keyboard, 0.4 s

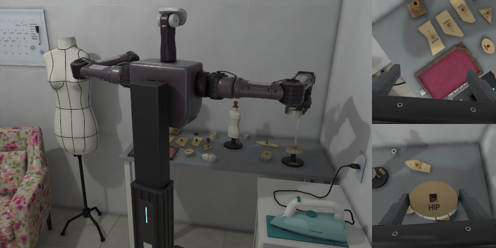R 595 503 1599, 8 76 65, 99 1 -14, 82. L -223 502 1822, 29 92 25, 62 1 -78, 110. Base. Camera 816, 0 34 94, 100 0 0

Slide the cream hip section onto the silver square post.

R> d24 f9 w7 q1 x3
